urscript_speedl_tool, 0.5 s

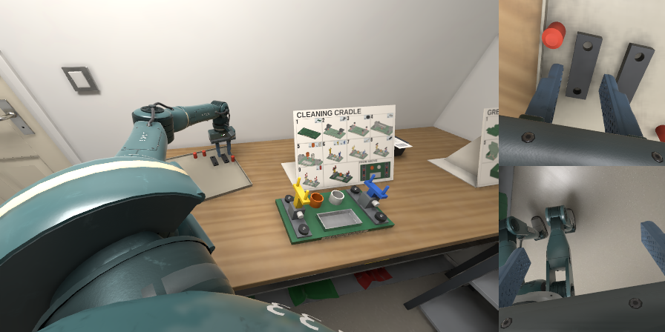R 435 145 -134, 0 100 0, 65 0 -76, 110. L -120 428 667, 0 100 0, -92 0 -39, 37. Base. Head 49 37. Camera 466, 0 60 80, 100 0 0

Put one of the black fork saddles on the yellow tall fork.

speedl(in_tool([0.000, 0.000, 0.000, 0.00, 0.00, 0.00]), a=5) # right
rq_move(0) # right
speedl(in_tool([0.003, -0.001, 0.024, -0.01, 0.02, -0.03]), a=5) # left
rq_move(169) # left
set_base([0.000, 0.000, 0.000])
set_head([0.00, 0.00])
